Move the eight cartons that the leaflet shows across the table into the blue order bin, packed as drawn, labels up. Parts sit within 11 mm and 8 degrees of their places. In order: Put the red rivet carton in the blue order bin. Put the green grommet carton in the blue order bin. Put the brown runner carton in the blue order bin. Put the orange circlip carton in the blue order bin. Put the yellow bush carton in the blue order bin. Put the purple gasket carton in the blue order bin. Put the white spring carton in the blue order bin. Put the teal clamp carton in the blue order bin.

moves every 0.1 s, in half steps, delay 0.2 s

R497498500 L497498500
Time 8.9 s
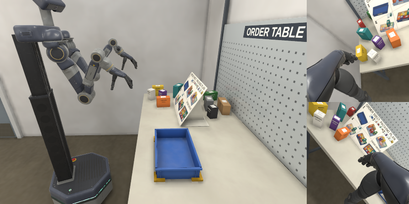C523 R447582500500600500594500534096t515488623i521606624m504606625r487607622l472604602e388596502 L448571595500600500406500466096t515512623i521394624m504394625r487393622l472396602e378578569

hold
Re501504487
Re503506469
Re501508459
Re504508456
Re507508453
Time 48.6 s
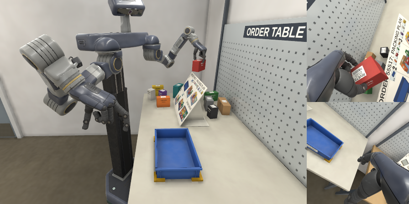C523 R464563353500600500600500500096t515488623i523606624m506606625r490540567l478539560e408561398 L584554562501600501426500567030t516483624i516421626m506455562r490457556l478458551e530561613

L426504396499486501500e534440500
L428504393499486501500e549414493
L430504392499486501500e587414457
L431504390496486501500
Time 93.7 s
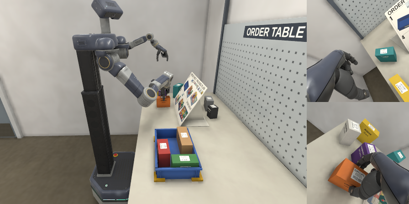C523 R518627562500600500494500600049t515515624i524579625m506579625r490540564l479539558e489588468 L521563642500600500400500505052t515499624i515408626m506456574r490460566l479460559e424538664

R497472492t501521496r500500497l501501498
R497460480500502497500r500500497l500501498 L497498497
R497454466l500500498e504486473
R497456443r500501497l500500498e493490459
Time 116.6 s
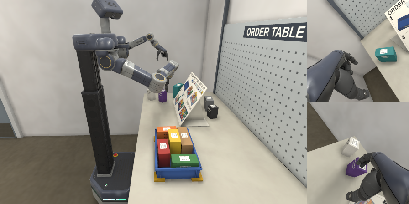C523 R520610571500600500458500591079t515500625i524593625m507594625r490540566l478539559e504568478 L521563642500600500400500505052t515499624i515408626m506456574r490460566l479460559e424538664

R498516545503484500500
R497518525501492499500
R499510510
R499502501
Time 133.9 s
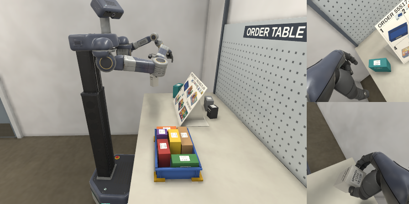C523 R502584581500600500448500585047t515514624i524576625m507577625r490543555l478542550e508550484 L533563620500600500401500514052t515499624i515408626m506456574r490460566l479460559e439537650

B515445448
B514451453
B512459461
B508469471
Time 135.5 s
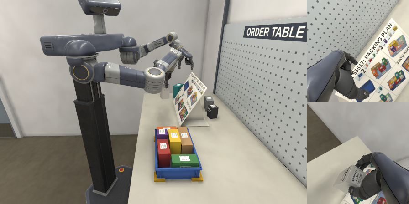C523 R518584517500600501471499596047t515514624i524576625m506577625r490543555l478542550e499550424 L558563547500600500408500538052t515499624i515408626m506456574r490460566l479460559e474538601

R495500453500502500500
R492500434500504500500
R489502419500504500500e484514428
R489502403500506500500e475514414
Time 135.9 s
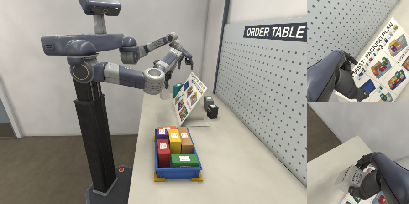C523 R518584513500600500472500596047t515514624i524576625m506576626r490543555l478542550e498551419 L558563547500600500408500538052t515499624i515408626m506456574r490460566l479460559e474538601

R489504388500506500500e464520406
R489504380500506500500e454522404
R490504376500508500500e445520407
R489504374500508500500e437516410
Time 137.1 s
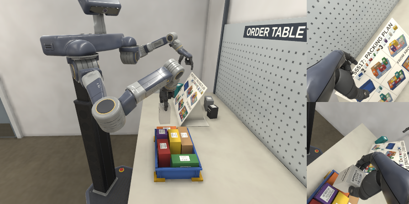C523 R513588436502600501489499599047t515514624i524576625m506576626r490543555l478542550e460562367 L558563547500600500408500538052t515499624i515408626m506456574r490460566l479460559e474538601

R490508376500506500500t500522496i500489498e447496479
R491510381500506500500e456496485
R491514393497506500500e466496489
R494520412497504500500e476498493
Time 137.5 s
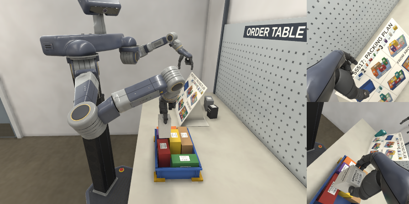C523 R511589408502600502495499600047t515514624i524576625m506576626r490543555l478542550e446563361 L558563547500600500408500538052t515499624i515408626m506456574r490460566l479460559e474538601

R495524434500504500500e484498496
R495524456
R497522477
R497514492
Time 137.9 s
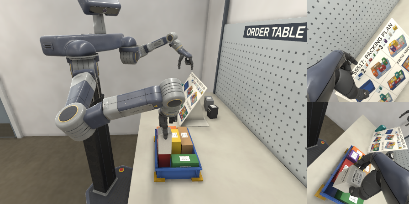C523 R509594388502600502499498600047t514514624i524576625m506577626r490543555l478542550e439563359 L558563547500600500408500538052t515499624i515408626m506456574r490460566l479460559e474538601

hold
Rt502522496
hold
hold
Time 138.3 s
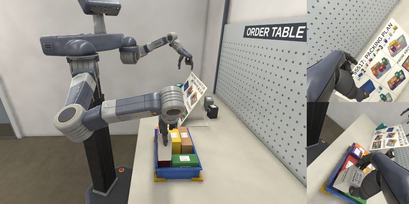C523 R509597385502600501499499600047t514514624i524576625m506577626r490543555l478542550e439564359 L558563547500600500408500538052t515499624i515408626m506456574r490460566l479460559e474538601

hold
R499506501499504499500
R499512501499506499500
R499520501
R499526501
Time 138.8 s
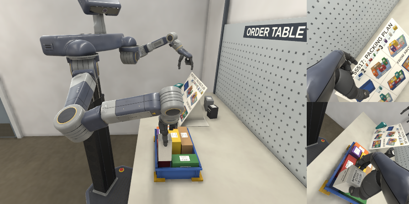C523 R509599385502600501501499600047t514514624i524576625m506577626r490543555l478542550e438564359 L558563547500600500408500538052t515499624i515408626m506456574r490460566l479460559e474538601

R499536501t503523496m499489497
R497544500
R497548500
R497550500e496518507
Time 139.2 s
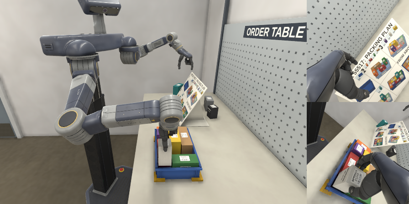C523 R510606385502600501501499600047t515514624i524576625m506576626r490543555l478542550e437568361 L558563547500600500408500538052t515499624i515408626m506456574r490460566l479460559e474538601

R497546500e494514506
R497538500e496514507
R497528500e499510507
R499520501e500508506
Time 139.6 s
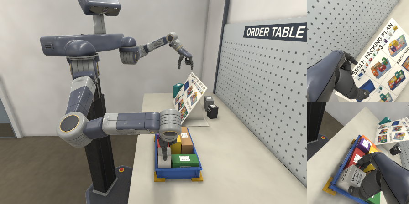C523 R509617385502600501502499600047t515514624i524576625m506576625r490543555l478542550e436572362 L558563547500600500408500538052t515499624i515408626m506456574r490460566l479460559e474538601

R499510499e501504501
R497502500
hold
hold
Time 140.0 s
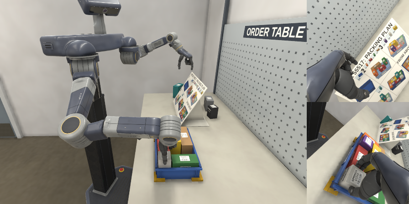C523 R509621385502600501501499600047t515514624i524576625m506576625r490543555l478542550e436574363 L558563547500600500408500538052t515499624i515408626m506456574r490460566l479460559e474538601

Rt501517497i499492499m500492498 L496506518500502500500t500501500i500498500
Rt500506500i500497500m500497500 L498516540
R499496501t500499500i500501500m500501500 L498526559500504500500
R499492501t500498500i500502500m500502500 L496532575500508500500e470532502
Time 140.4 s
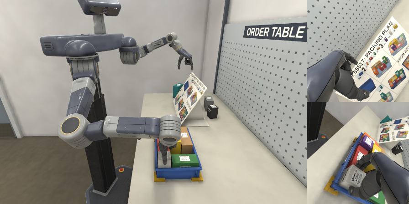C523 R509621385502600501501499600048t515514624i524576625m506576626r490543555l478542550e436574363 L558564550500600500408500539053t515499624i515407626m506456574r490460566l479460559e473539601

R497482500t500498500i500503500m500503500 L495538588500508500500e466534500
R497472497500504500500t500497500i500504500m500504500 L497540595500508500500e470534499
R497462489500514500500t500490500i500512500m500512500r500498504l500498504 L497542598500510500500e477530497
R497456480500526500500i500512500m500512500r500499503l501497504 L497542598501510499500
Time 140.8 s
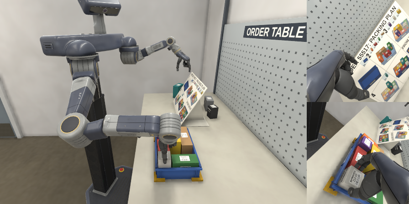C523 R509618385502600500502500600054t515511625i524579625m506579626r490543555l478542550e436573363 L557572567500600500410500544053t515500624i515407626m506456574r490460566l479460559e466546601

R496460470500542500500i499508500r500498506l500499504 L497544595501510499500
R493466465500554500500t500498500l500500502 L497546595500512500500
R493470465501558501500l500500502e452500498 L497550592500512500500e511514497
R494472463501558501500r500500502 L496556586503510500500e514510497
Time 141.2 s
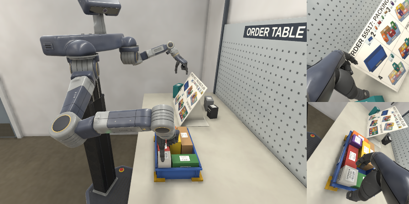C523 R509609380502600500527500596075t515502625i524592626m506592626r490541561l478540555e431572362 L557582589500600499414500551053t515500624i515407626m506456574r490460566l479460559e463553600

R494474463500558500500r500500502l500500502 L498564579503508500500e521512496
R495476465500558500500r500500502 L498570571501508499500
R495476465501558501500r500500502l501500502 L498570554501508499500
R494476463501560501500r500500502 L497566534501506501500
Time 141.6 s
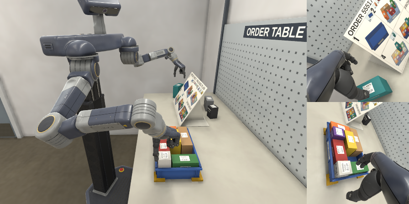C523 R508603372501600499566500575076t515501625i524592626m506592626r490540564l478540557e421572361 L557595608500600499418500557053t515500624i515407626m506456574r490460566l479460559e466557599

R493476459500560500500 L497550517
R493476459500556500500l500499501e472492500 L497534506
R493480465500546500500e479488499 L497516503501500499500
R494484472500534500500
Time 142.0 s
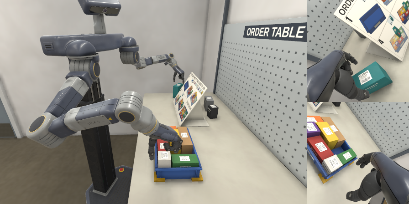C523 R507598364500600500593500538076t515501625i524592626m506592626r490540566l479540559e413573363 L557609614499600499420500560053t515500624i515407626m506456574r490460566l479460559e471561597

R496490484500518500500 L499498499
hold
hold
hold
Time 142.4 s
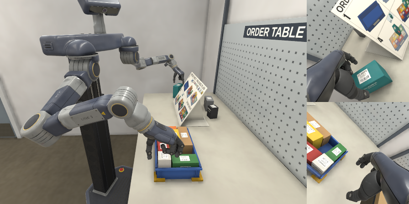C523 R506595359500600500599500517076t515501625i524592626m506592626r490540566l478539559e410571363 L557610614500600500420500560053t515500624i515407626m506456574r490460566l479460559e471562597

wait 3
R499500501
hold
R497500500
hold
L497500500t500496500i500503500
L496510499t500488500i500511500
L496520499t500488500i500511500
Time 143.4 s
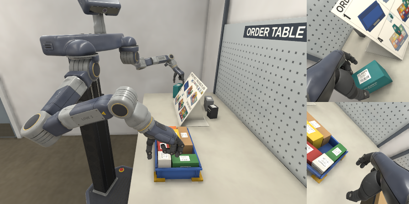C523 R506595359500600500598500518076t515501625i524592626m506592626r490540566l478539559e410571363 L557610614500600500420500560053t515500624i515407626m506456574r490460566l479460559e471562597

L496524499t500489500i500511500
L499524499t500490500i500511500
L499518499t501497500i501504500
L497512500t501490499i501510499m500500497r500500498l500500498
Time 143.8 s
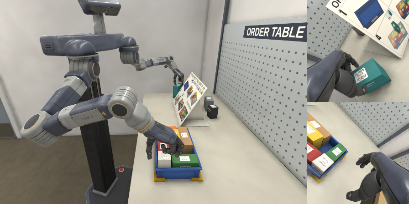C523 R506595359500600500598500518076t515501625i524592626m506592626r490540566l478539559e410571363 L557615614500600500420500560033t515486624i515420626m506456574r490460566l479460559e471564596

L497508500t502481497i502518497r500500497
L497506500t501480496i502520496m500500497r500500497l500500497
Lt501477495i502523495m500500497r500500497
L497502500m500500497r500500497l501499498
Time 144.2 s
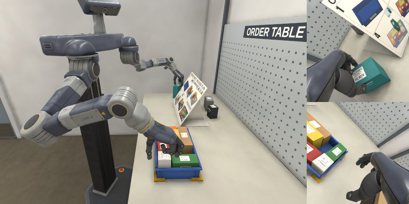C523 R506595359500600500598500518076t515501625i524592626m506592626r490540566l478539559e410571363 L557617614500600500420500560030t515484624i515422626m506456571r490460563l479460557e471565596

L497488500m500500497r500500497l501499498e494490506
L499470499t502478496m500500497r500500497l500499498e492480509
L497446497
L494432492501504499500m500500497r500499497l500500498
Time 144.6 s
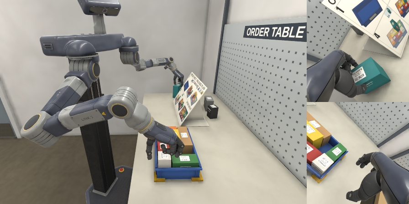C523 R507595359500600500598500518076t515501625i524592626m506592626r490540566l478539559e410571363 L556616614500600500420500560030t514484624i514422625m506456568r490460560l479459554e471565596

L491434489
L491448489499504499500t502477495m500499497l500499498
L494470494
Lr499499499
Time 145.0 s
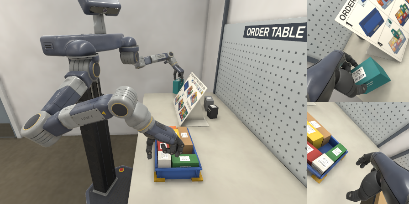C523 R506595359500600500598500518076t515501625i524592626m506592626r490540566l478539559e410571363 L556603613500600501421500562030t515484624i514422625m506456564r490459557l479459552e469560598

hold
hold
L497474497
L496452496
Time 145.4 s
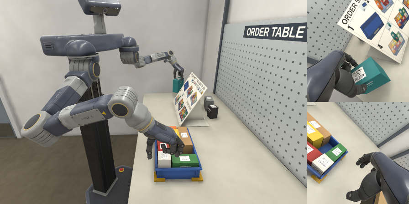C523 R507595359500600500598500518076t515501625i524592626m506592626r490540566l478539559e410571363 L556601612500600500422500563031t515484624i514422625m506455563r490458556l478458551e469559598

L494430492500504500500e500464508
L491416480500506500500e500456511
L487404462500508500500e492460509
L480402441500512500500e487466507
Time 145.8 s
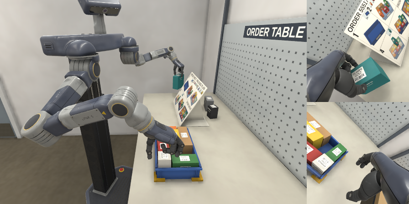C523 R507595359500600500598500518076t515501625i524592626m506592626r490540566l478539559e410571363 L555590611500600500423500564031t515484624i514422625m506455563r490458556l478458551e469555599

L472416417500514500500e480476506
L465438396499512501500t500477495i503523495r500499500e472490503
L461464383499512501500e472506500
L459486379499514501500e486536494
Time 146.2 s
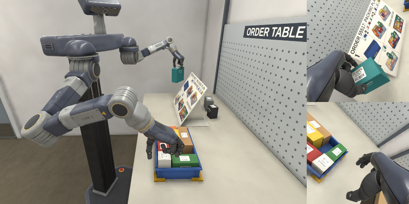C523 R507595359500600500598500518076t515501625i524592626m506592626r490540566l478539559e410571363 L551572596500600500429500570031t515484624i514422625m506455563r490458556l478458551e466548601

L458500377499516501500e503560489
L461506377500516500500e510556487
L464508377500516500500e515548487
L462506376497516500500e528548483
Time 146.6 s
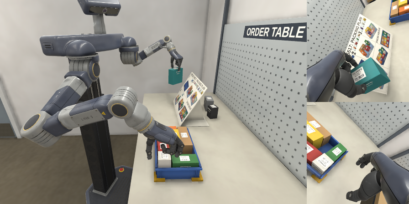C523 R506595359500600500598500518076t515501625i524592626m506592626r490540566l478539559e410571363 L542570569500600501437499578031t514484624i514422625m506455563r490457556l478458551e462554600

L462506376497516500500e534534486
L466506377499516501500e542512491
L471506376499516501500e552502492
L473508376499516501500e568494488
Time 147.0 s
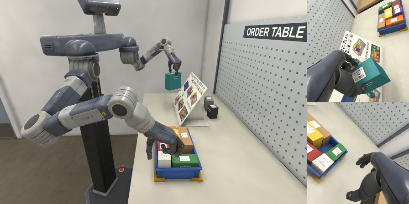C523 R506595359500600500598500518076t515501625i524592626m506592626r490540566l478539559e410571363 L535572542500600501447499585031t514484624i514422625m506455563r490457556l478458551e467564597

L478508374499516499500e579490482
L479506373499516499500e593482474
L482506373497516500500t502478495e604476462
L486508374499516501500e611476450
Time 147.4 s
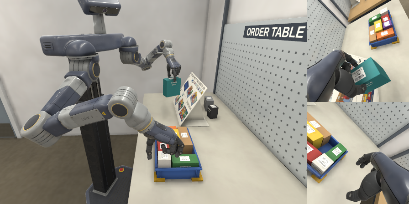C523 R507595359500600500598500518076t515501625i524592626m506592626r490540566l478539559e410571363 L530574513500600501458499591031t514484624i514422625m506455563r490457556l478458551e482563594

L489506374500516500500e614474433
L493506373499516499500e608476416
L497506371499516499500e600482404
L500506371499514499500e588480393
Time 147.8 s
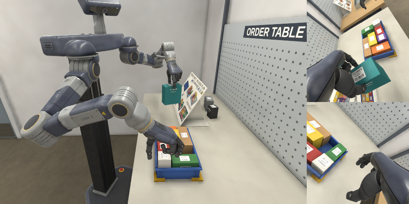C523 R507595359500600500598500518076t515501625i524592626m506592626r490540566l478539559e410571363 L527577485499600501470499595031t514484624i514422625m506455563r490457556l478458551e506557583

L502506373499514499500e574482388
L506506374499514499500e558488384
L507506373497514500500e544490381
L510506373499514499500e533486381
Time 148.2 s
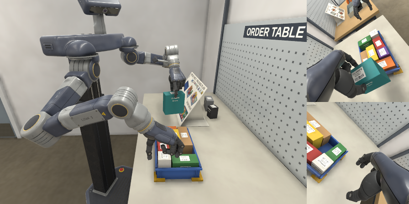C523 R506595359500600500598500518076t515501625i524592626m506592626r490540566l478539559e410571363 L527579457499600501481499598031t514484624i514422625m506455563r490457556l478458551e526552559

L512508374497514497500e520490380
L512508374497514497500t503477496e509492383
L510508381499512499500e498494385
L509508391499510499500e489494394
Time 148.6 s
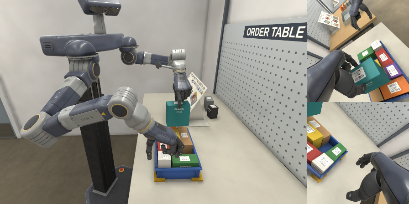C523 R506595358500600500598500518076t515501625i524592626m506592626r490540566l478539559e410571363 L529582428498600501492499600031t514484624i514422625m506455563r490457556l478458551e534550532

L511510409497508497500e485492412
L509510428497506497500
L508512452
L507512473497502500500
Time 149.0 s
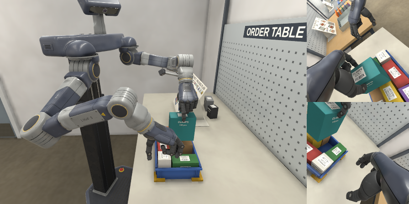C523 R506595358500600500598500518076t515501625i524592626m506592626r490540566l478539559e410571363 L530585405499600501500499600031t515484624i514422625m506455563r490457556l478458551e532548509

L506506491
R499498504 L503498500
hold
hold
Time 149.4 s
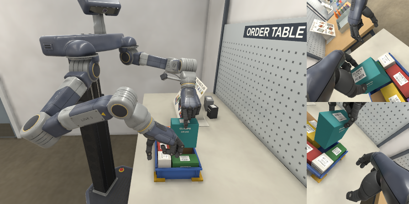C523 R506595358500600500598500518076t515501625i524592626m506592626r490540566l478539559e410571363 L531588399498600500502500600031t515484624i514422625m506455563r490457556l478458551e530549501

hold
hold
hold
L499494507
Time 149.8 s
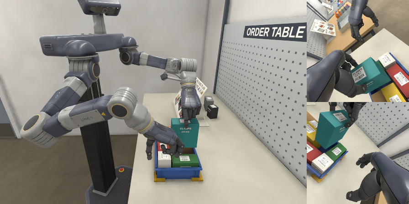C523 R506595359500600500598500518076t515501625i524592626m506592626r490540566l478539559e410571363 L531588399499600500502500600031t515484624i514422625m506455563r490457556l478458551e530549501

hold
hold
hold
L497502503500500497500
